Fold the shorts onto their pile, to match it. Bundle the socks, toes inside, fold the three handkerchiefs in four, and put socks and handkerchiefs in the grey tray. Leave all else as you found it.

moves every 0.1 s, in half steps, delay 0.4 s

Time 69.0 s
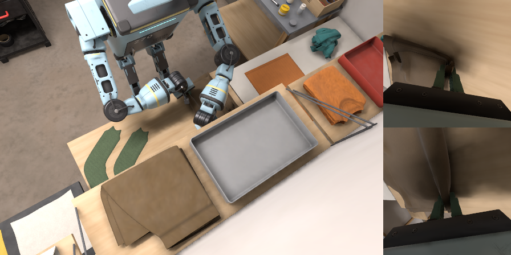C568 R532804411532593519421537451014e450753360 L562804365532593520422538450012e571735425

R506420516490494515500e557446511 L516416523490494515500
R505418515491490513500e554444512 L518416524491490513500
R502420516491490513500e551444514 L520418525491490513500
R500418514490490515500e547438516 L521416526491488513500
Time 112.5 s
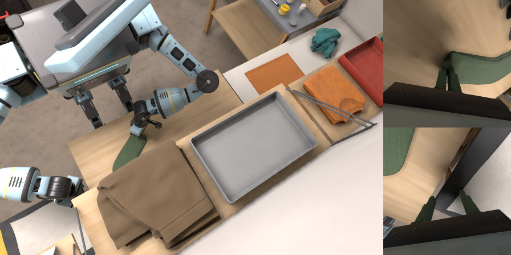C568 R415785275500600500478500402058e341712287 L471806348490597477461475412006e545733389

L495466490517502492500e481462456
R500500500 L493466486521500490500
L490468482524500489500
L489470476524500489500
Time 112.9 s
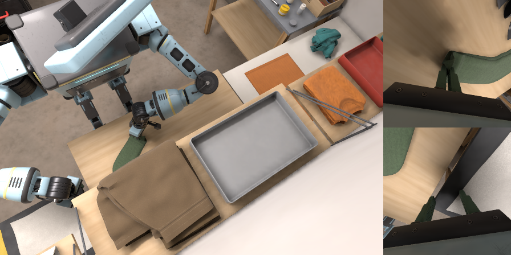C568 R415785275500600500478500402058e341712287 L471804347491598480460478411005e544732387

L489478473524500489500
L486482470524500489500
L485488469524500489500
L486496470524500489500
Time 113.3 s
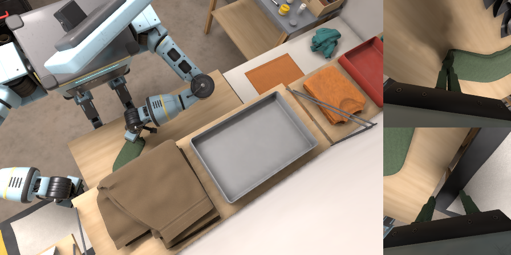C568 R415784275500600500478500402058e341712287 L469797343499600496459496409005e539724377

L486504470525500488500
L485512471525500488500
L486518474525500488500
L488522478524500489500
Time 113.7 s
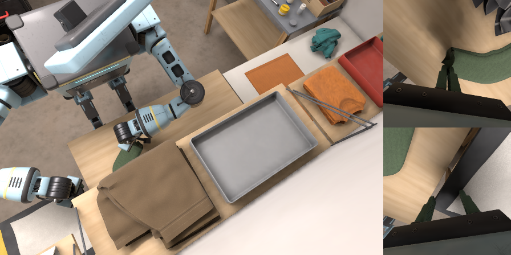C568 R415785275500600500478500402058e341712287 L466794336507599515460516410005e529721367

L492526480524502489500
L494524487518502490500
L495518492512500493500
L498510496507500497500
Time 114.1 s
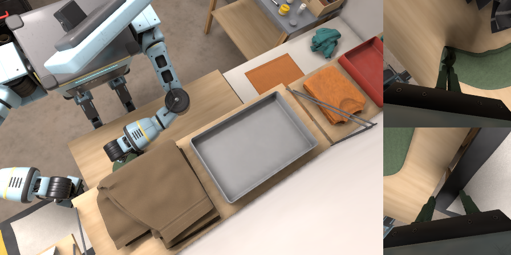C568 R415785275500600500478500402058e341712287 L463796330515593534462537415005e515724359

L500504500
hold
hold
L501502496487500506510e521488504
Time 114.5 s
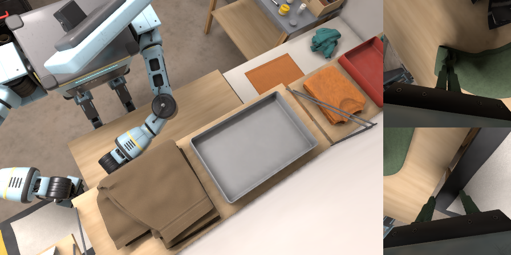C568 R415785275500600500478500402058e341712287 L462801327521587545464550421004e502728355

L497504493475498512521
L497504493470498514500
L495506492469500515509
L497504491469500515500
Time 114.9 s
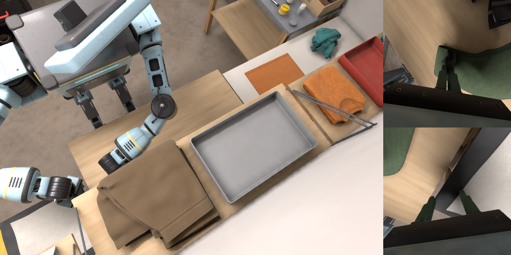C568 R415785275500600500478500402058e341712287 L462801327520587544464549420004e502729355

L497502493467500514500
L497502493469500515500
L497502493471500515500
L494500487476500511500e526496515
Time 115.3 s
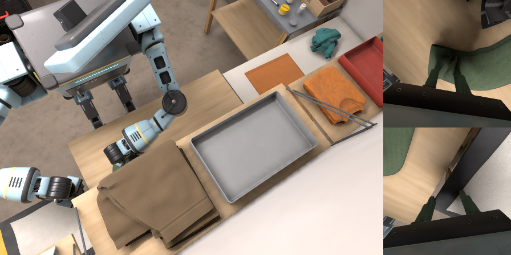C568 R415785275500600500478500402058e341712287 L461802325510597523460525412034e512726358

L490498479483500508500
L487498472488500507500
L486500470491500503500
L486500470494500501500
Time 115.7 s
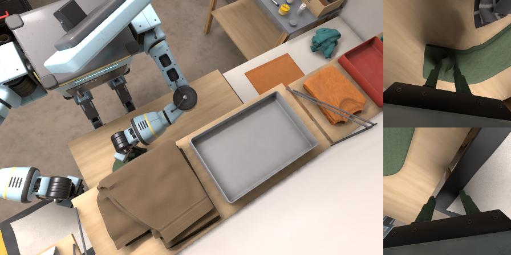C568 R415785275500600500478500402058e341712287 L460803324500600499459499409034e522726364

L485498471
L488486478
L494478487500500500503
L502480501
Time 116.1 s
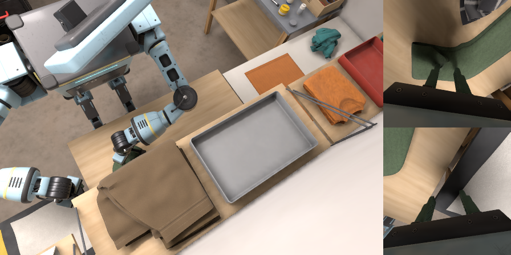C568 R415785275500600500478500402058e341712287 L458802318496599491459490409034e522726364

L508486517499500502505
L514486530496500502500
L518486538496500502505e536484521
L520490542496500502500
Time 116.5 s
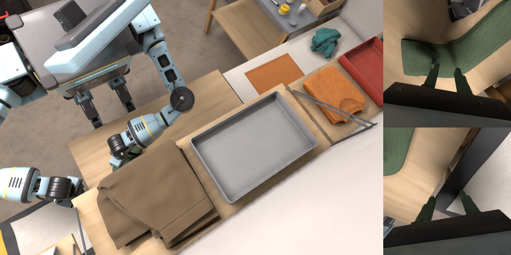C568 R415785275500600500478500402058e341712287 L456799314496599490459489410037e519726362

L520496542
L519502544497498501500
L518504543496500502505
L519508541495500504500
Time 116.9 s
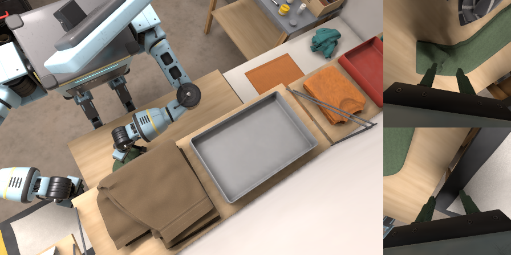C568 R415784275500600500478500402058e341712287 L459796321494599488459486410047e525723365

L518516535493500503500
L512530522e515514517
L503542509497500501500e501520506
L499538502
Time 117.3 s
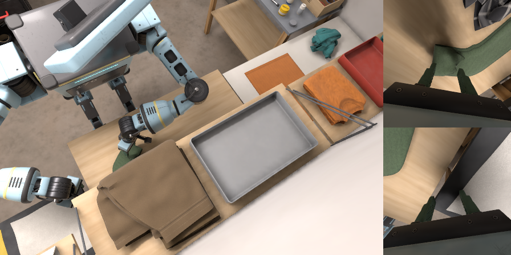C568 R415785275500600500478500402058e341712288 L463796330493599485459483410052e533723371

L500526500
L500514500
hold
hold
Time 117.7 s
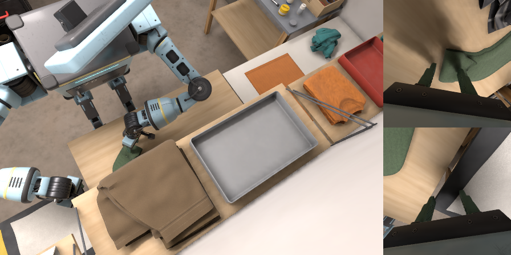C568 R415785275500600500478500402058e341712287 L465804334492598481460480411052e537727376

hold
L498506496495500504490
L497506491490500505480
L492506483485500509500
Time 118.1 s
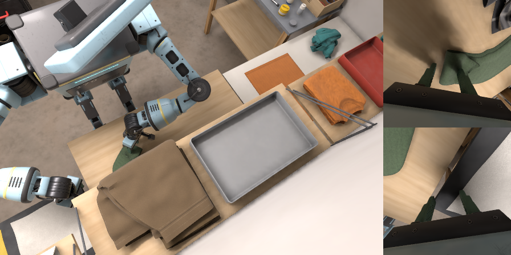C568 R415785275500600500478500402058e341712287 L465805334492598481460480411051e536729376

L493504481482500510486
L494504484479500510500
L493504488479500510490
L493506486485500509500
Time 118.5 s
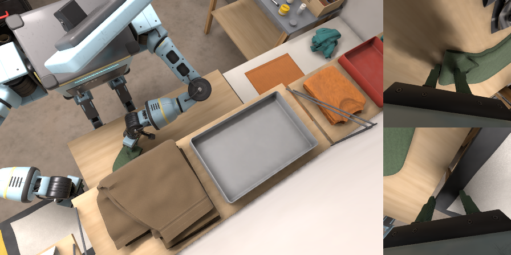C568 R415785275500600500478500402058e341712287 L465805333490597477460475412032e537729377

L495506490495500504497
L497508491499500502494
L497506493499500502495
Le498498499
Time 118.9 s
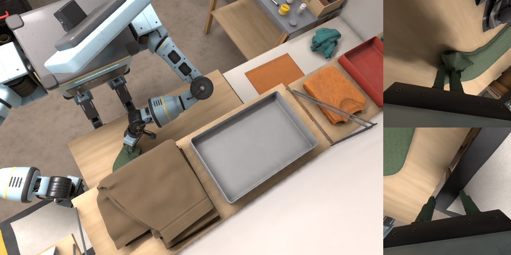C568 R415785275500600500478500402058e341712287 L464806331485592465462462416012e539733381

hold
hold
hold
hold
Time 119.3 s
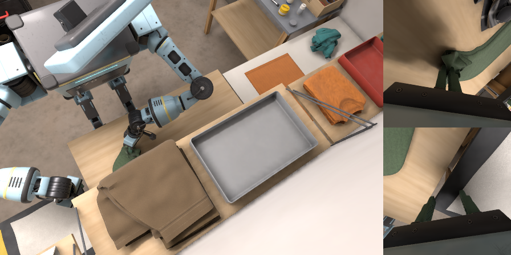C568 R415785275500600500478500402058e341712287 L463806330483591463462459417006e539734382

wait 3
L499494497504498498500
L498482496510498495500
L495468492517498492500
L495458490523496491500
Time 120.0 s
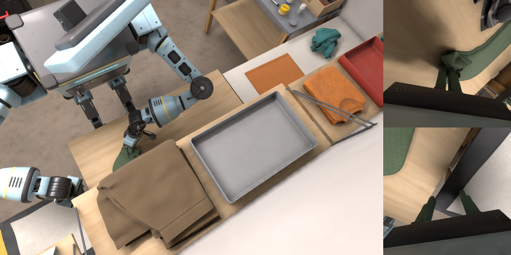C568 R415785275500600500478500402058e341712287 L463806330483591463462459417006e539733382

L494454484525494490500e469450453
L490458479525492490500
L488462475525488490500
L486468470524484492500
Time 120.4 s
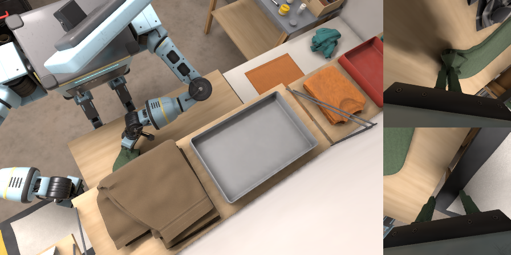C568 R415785275500600500478500402058e341712287 L463801329488595471463468413006e537730377

L485472464522480493500
L486478462520480494500
L490488460522480495500
L493498460522478495500
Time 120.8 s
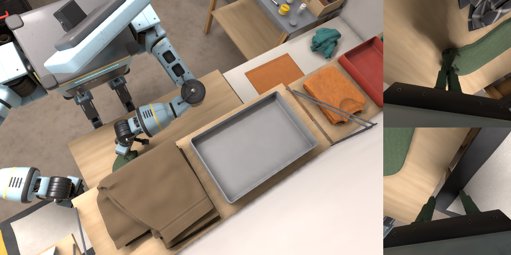C568 R415785275500600500478500402058e341712287 L460792324496599489469489406006e529721368

L496508459521478497500
L500514457521478497500
L503520459523478498500
L504524462522478500500
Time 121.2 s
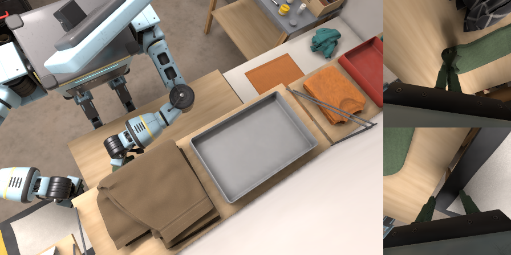C568 R415785275500600500478500402058e341712287 L458788315501600506484506401006e518719360

L505532467520480499500
L505536474519482500500
L504526486512488500500
L503512495
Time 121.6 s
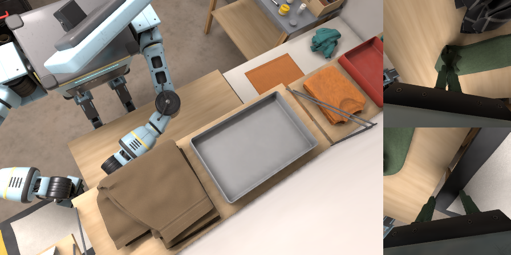C568 R415785275500600500478500402058e341712287 L458791306499597523501524403006e505722354

hold
hold
hold
L501504496489496498508
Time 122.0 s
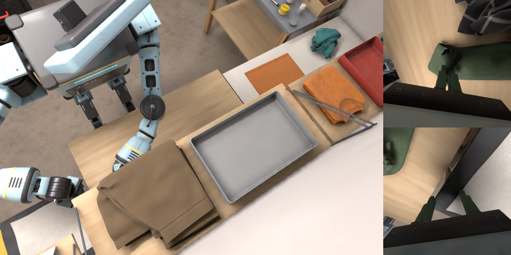C568 R415785275500600500478500402058e341712287 L458797302496594534511535407006e491728352

L502508494478494497520
L503508492471496497500e558486509
L502508489469498496508
L500506488469500496500
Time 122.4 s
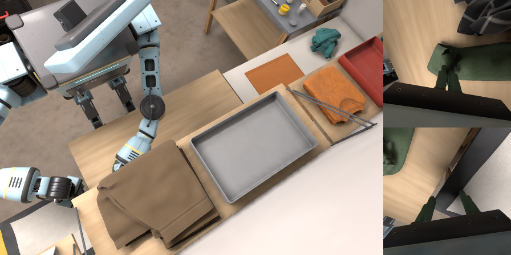C568 R415785275500600500478500402058e341712287 L459797302496594534511534407006e491728352

L500506488470500495500
L503502485473500497500
L503502485478500497500
L504504479482500498500
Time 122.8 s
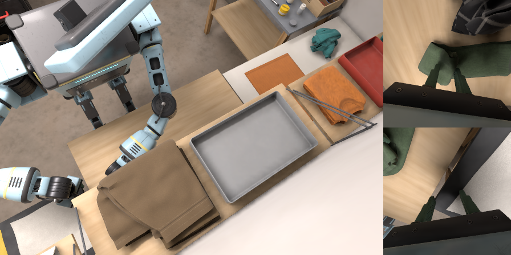C568 R415785275500600500478500402058e341712288 L459799299498599511514511402034e502726354

L505502474488500500500
L506502473
L505500470
L504500469
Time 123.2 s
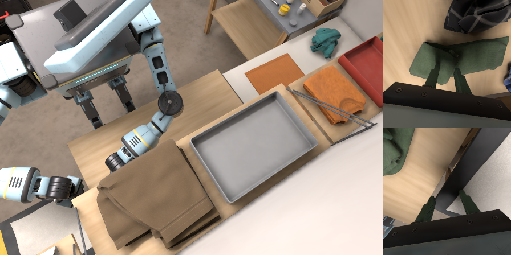C568 R415785275500600500478500402058e341712287 L460800296501600492514492401034e508724356

L505496470
L504482479
L503470488e497478493
L501478496
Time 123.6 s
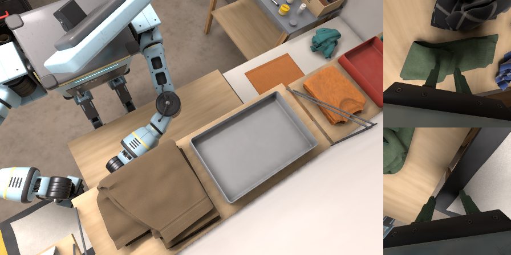C568 R415785275500600500478500402058e341712287 L461800290501599488514488402034e506725355

hold
L500500500
hold
hold
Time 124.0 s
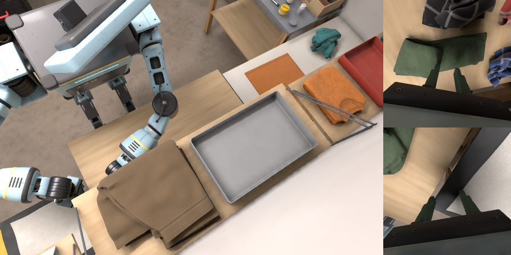C568 R415785275500600500478500402058e341712287 L462796285501599488514488402034e503723354

R500498500500496500500 L509490515501504498500
R502496501500490500500 L520478535503510499503
R506494502500486500500 L532468554507516500500
R512496500500482500500 L539464568509520501500
R516496501500480500500 L542462578510522499500e575468535
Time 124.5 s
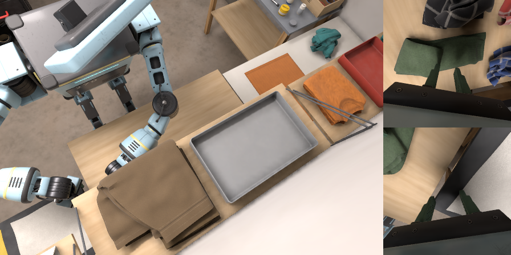C568 R415785275500600500479500402058e341712287 L462795286501599489514489402034e503723354

R519498503500478500497e519492493 L545466582512522500503e570468539
R522500503500478500500 L545474582510524499500e566474541
R526502500500478500500 L545480582508526498500e561478542
R540506497500476500500 L545484584505530496500
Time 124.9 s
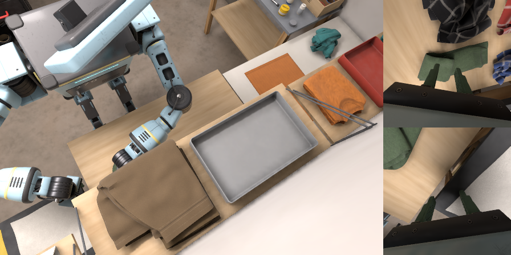C568 R417784275500600500490500400058e342712287 L469788299500600493501493400037e516718358

R556508491500474500500 L545484582501532496500
R570518488500474500500 L545488584500532493500
R578522487500474500496 L545490582500532493500
R584522485500474500500e586510492 L545494582499534494500e548480562
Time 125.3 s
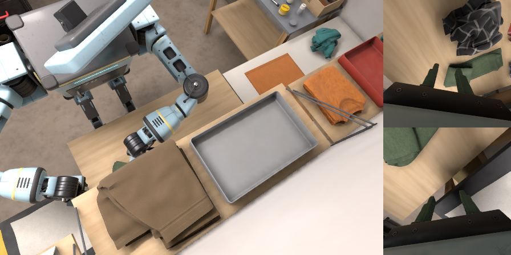C568 R422784275500600500508500400058e346711285 L478783317501600499482499402040e531712368

R586522485500474500500e590510497 L545496577497534493500
R584520485503478499500e587514502 L545496570497532493500
R578522487506484502500 L544500567497534493500
R575520487505486503500 L545500563496534495500
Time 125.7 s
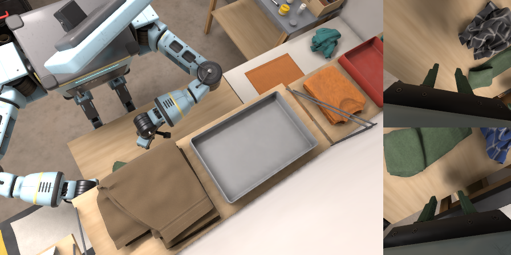C568 R438788273500600500528501404051e361714282 L488780335505600497458500409040e544708381

R577520488507486504500 L543500559496532495500
R577520488508486503500 L542500556496532495500
R573520490508488503500 L541500551496532495500e523492582
R559516491505490503500 L534500539496526495500
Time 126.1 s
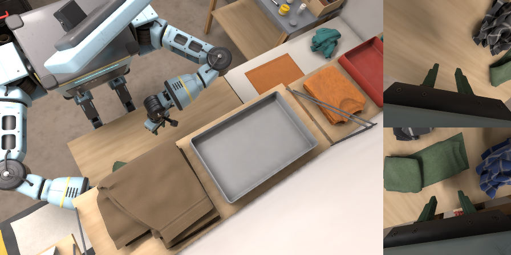C568 R456792270498600504542504409051e382717283 L498779351508599492436500423040e553705396

R542512494503492502500 L523500527498518496500
R520508494 L513500513499510497500
hold
R499500497
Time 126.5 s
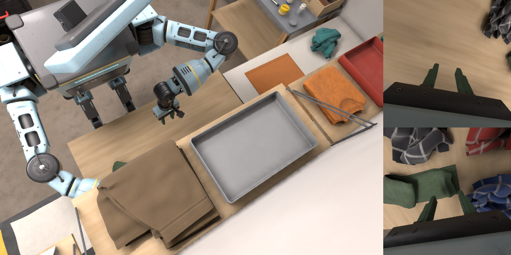C568 R473797268494599510551511415051e404723290 L507779363509599487419500441040e559705414

hold
hold
hold
R500500500
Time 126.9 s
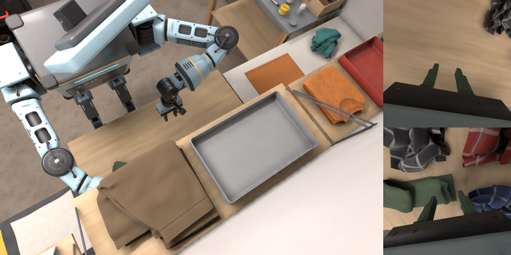C568 R477798267493599511553513416051e414725295 L509779365510598485415501447040e561704421

R499500502 L500502500
hold
L502500501
hold
hold
